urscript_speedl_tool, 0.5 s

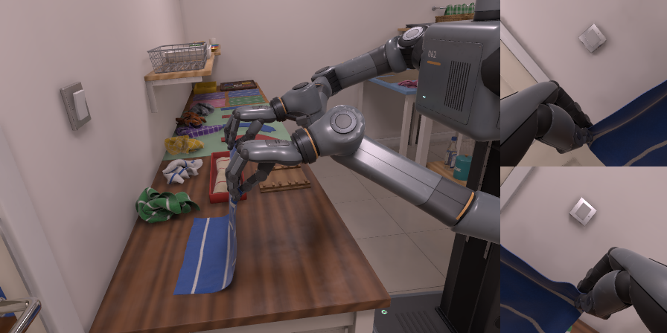R -68 292 801, -56 82 -4, -82 -57 -7, 0, tips 16 40 124, 24 51 125, 6 49 125, -13 48 121. L -47 289 549, -56 83 -5, 82 56 5, 0, tips 16 -40 124, 24 -50 125, 6 -47 124, -13 -48 121. Base. Camera 1325, -3 41 91, 100 8 0

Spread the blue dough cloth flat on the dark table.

speedl(in_tool([0.002, -0.143, 0.024, 0.03, -0.01, -0.01]), a=5) # right
rq_move(255) # right
set_thumb([0.000, 0.000, 0.000]) # right
set_index([0.000, 0.000, 0.000]) # right
set_middle([0.000, 0.000, 0.000]) # right
set_ring([0.000, 0.000, 0.000]) # right
speedl(in_tool([0.002, 0.144, 0.026, -0.02, 0.00, 0.00]), a=5) # left
rq_move(255) # left
set_thumb([0.000, 0.000, 0.000]) # left
set_index([0.000, 0.000, 0.000]) # left
set_middle([0.000, 0.000, 0.000]) # left
set_ring([0.000, 0.000, 0.000]) # left
set_base([0.000, 0.000, 0.000])
